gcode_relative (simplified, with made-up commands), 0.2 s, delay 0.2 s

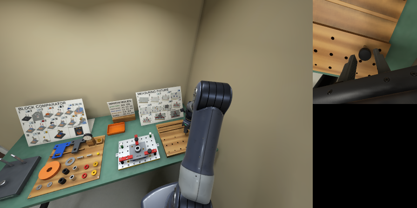R 456 -223 64, 0 -1 -100, 54 -84 0, 38. Base. Camera 25 131 706, 76 -20 -61, -25 -97 0

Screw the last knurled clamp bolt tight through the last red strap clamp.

G91 G1 X-0.2 Y0.2 Z-2.7
